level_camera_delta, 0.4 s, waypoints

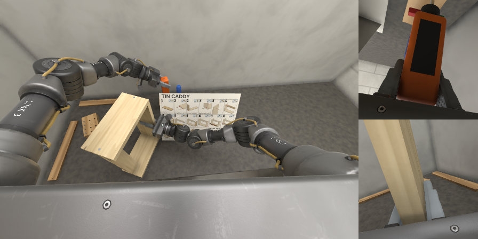R -185 584 353, -95 -6 31, 31 1 95, 18. L -72 544 588, 74 64 19, -25 0 97, 42. Base. Camera 767, 0 85 53, 100 0 0

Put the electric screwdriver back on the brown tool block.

R500501500497500501482 L499531500500500501490 B500500500
